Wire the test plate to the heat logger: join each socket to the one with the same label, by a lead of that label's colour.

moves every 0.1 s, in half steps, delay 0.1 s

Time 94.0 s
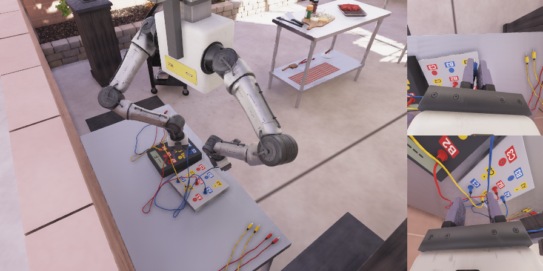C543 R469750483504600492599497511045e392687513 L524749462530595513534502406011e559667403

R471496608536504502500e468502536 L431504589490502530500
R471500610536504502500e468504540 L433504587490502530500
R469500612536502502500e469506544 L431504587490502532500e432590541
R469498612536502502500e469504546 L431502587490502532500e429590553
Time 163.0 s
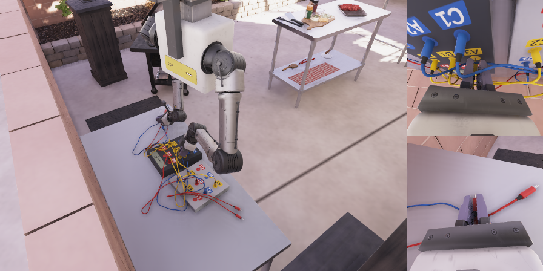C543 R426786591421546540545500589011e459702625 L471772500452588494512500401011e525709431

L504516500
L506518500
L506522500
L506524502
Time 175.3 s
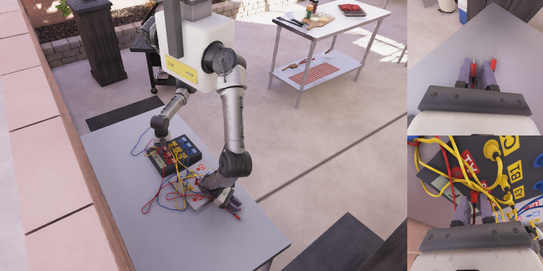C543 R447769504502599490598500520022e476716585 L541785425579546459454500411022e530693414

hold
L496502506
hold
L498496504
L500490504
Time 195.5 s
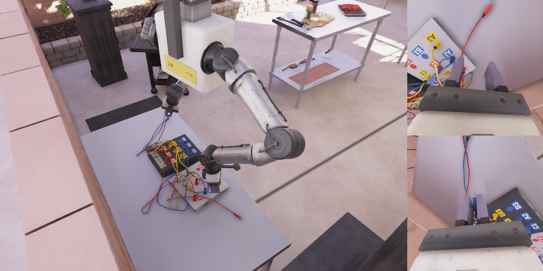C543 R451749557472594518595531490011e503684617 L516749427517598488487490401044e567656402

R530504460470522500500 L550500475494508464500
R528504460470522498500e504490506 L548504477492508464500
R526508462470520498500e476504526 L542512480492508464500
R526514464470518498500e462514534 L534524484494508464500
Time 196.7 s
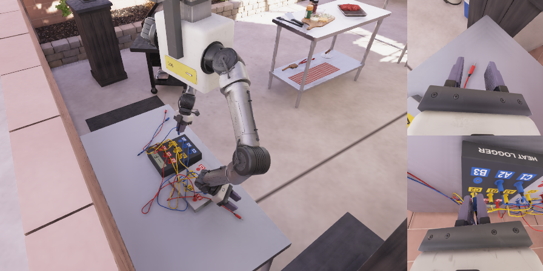C543 R467764534471590468578502437011e498686620 L538770417579551467462498407044e540680404

R504528496 L508548498498504486500
R502522500 L504538498
R500514500 L500520498
L500506498500500500500
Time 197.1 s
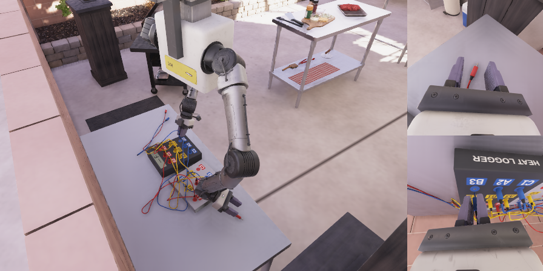C543 R468769534471589466577500436011e498687619 L539778417582546465461500408044e535686408

hold
hold
R500504500498500500500 L502504500500500500484
R500508500498500498500 L504510498
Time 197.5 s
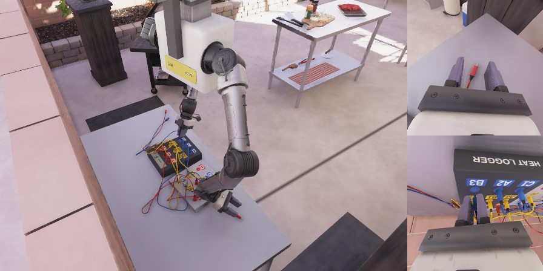C543 R468770534471589465577500436011e497688619 L539778416582545465461500408044e535687408

R500508502 L506514498
R500508502 L506514498
R500508500 L506516498
R500508500 L504518498
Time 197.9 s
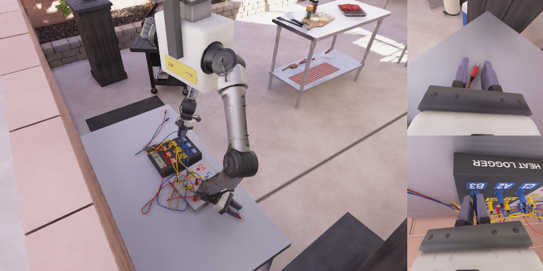C543 R468771534472589465577499436011e497688619 L540781416582545465461500408028e534688409

L502518500
L500516500
R500502500500500500500 L500514500
L500512500
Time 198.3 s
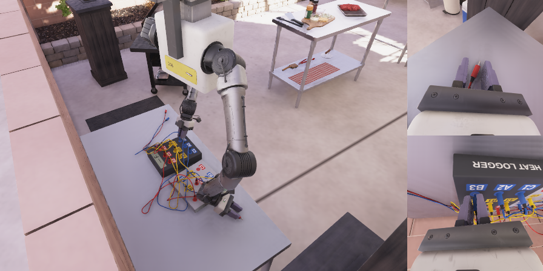C543 R468772534472589465577499436011e497689618 L541785416582545465461500408028e533691411

L500508500
hold
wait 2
R500506500 L500502500500500500472
R502512502
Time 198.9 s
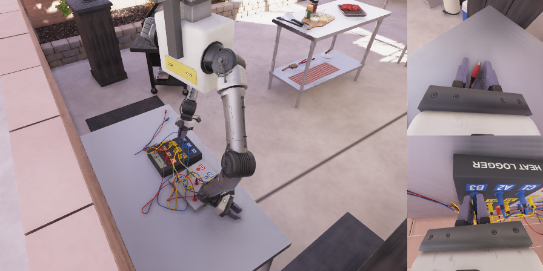C543 R468772534472589465577499436011e497689618 L541786416582545465461500408028e533692412

R502514504
R504514504
R504518504
R504518504
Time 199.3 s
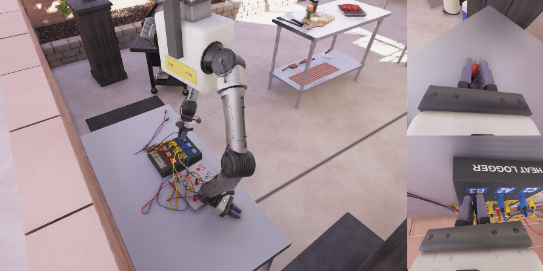C543 R468774534471589464577499436011e497689618 L541786416582545465461500408012e533692412

R504518506
hold
R502508502
R500500500
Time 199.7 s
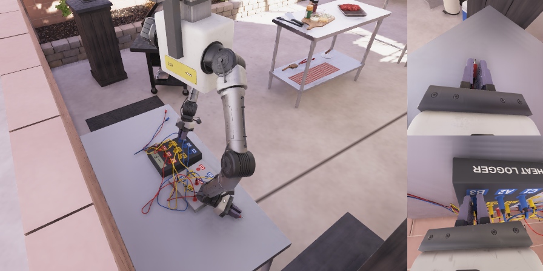C543 R468774534470588463577499436011e497689618 L541786416582545465461500408011e533692412

R500498500
hold
R500498500
hold
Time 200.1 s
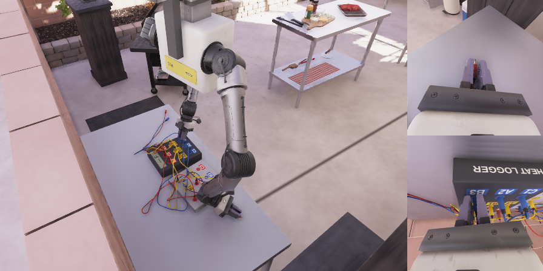C543 R468774534472589465577499436011e497690618 L541786416582545465461500408011e533692412

R500498500500500500515 L502502502500500502510
L502502502500500502507
L502502502500500500500
hold
hold
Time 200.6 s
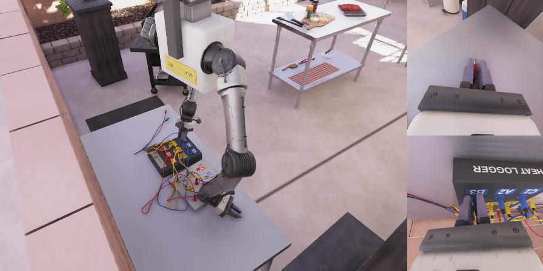C543 R468774534472589465577499436011e497690617 L541786416582545465461499408015e533692412

hold
hold
L502500504
L500498502
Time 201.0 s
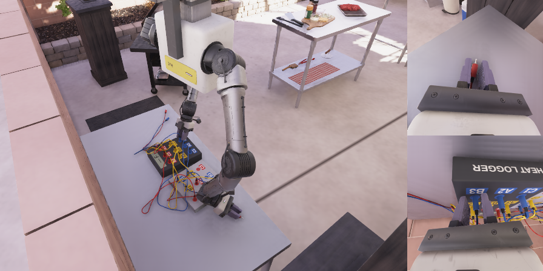C543 R468774533472589465577499436026e497689618 L541786415582545465461499408018e533692412

L496498500
L494498498
L496502500
R502498502 L498504500500500500482
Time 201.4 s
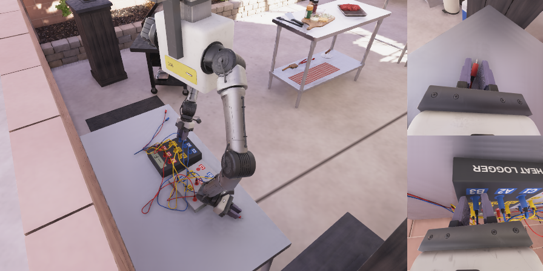C543 R468774534472589465577499436026e497689618 L540785416582545465461500408018e533692412

R504482508 L500504500
R508464516502500498518
R506450528508500494500
R500444536514498490500
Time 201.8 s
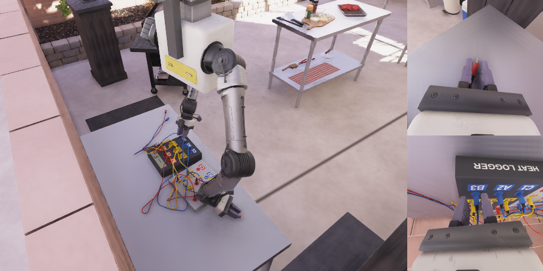C543 R469770536472590465577499436026e497686620 L540786416582545465461500408012e532692412

R492446542520498484500
R485450544526498480500e458500536
R479454546528498480500e434516537
R475458548530498480500e424524533
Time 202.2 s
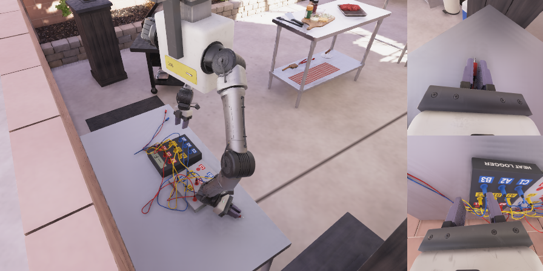C543 R468758544483596479577500437044e493682628 L540786416582545465461500408011e532692412

R475466550530498478500e438522521
R471476552530498476500
R467486554530498478500
R463492554530498478500
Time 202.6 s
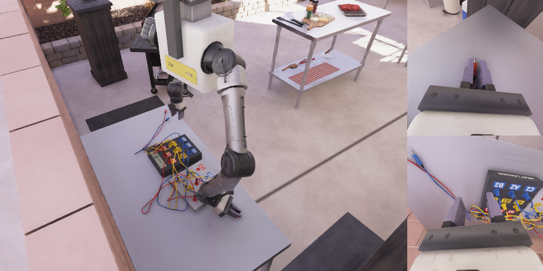C543 R462750556500600501579501438044e480686633 L540786416582545465461500408011e532692412

R461496556530498478500
R461498556530498478500
R461498556530498478500
R463500554530496478500
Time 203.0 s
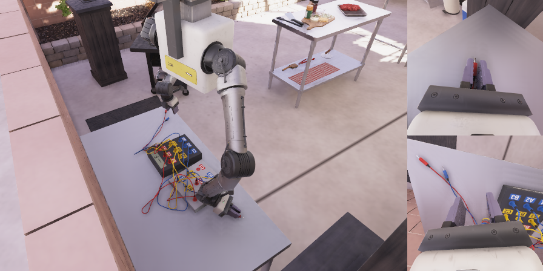C543 R454749568516596524580502440044e472690634 L540786416582545465461500408011e532692412

R467508550530496478500
R471520546528498478500e416518505
R476534540528498478500e368512512
R476544538530498480500e364512500
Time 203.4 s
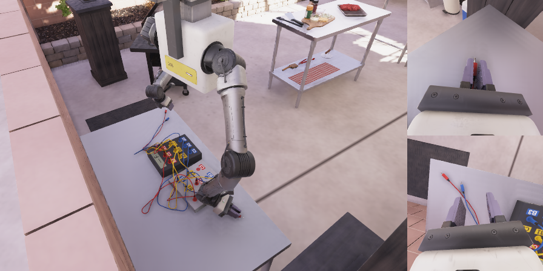C543 R448751579531584544582501442044e459694634 L540786416582545465461500408011e532692412

R482548532530498480500e390514485
R484552532530498478500e412518475
R482552530528498478500e428520469
R482552528526498480500e438522465
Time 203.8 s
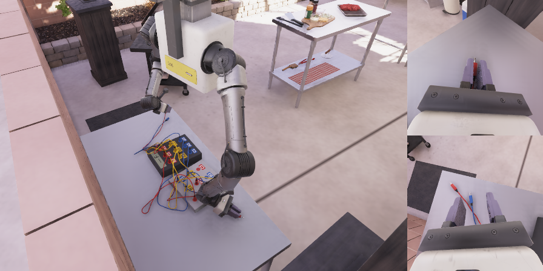C543 R443761587541566563583501444044e434697632 L540786416582545465461500408011e532692412

R486554524522498482500e446520461
R490554518516498486500e454518461
R492546510510500492500e464516468
R496538504504500498500e472512474
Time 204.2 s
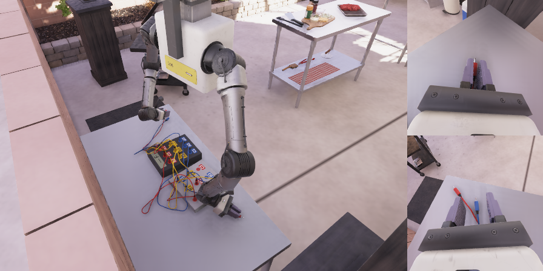C543 R440774592548547574584500446044e420703622 L540786416582545465461500408011e532692412

R498522502e484506486
R498506500500500500500
hold
hold
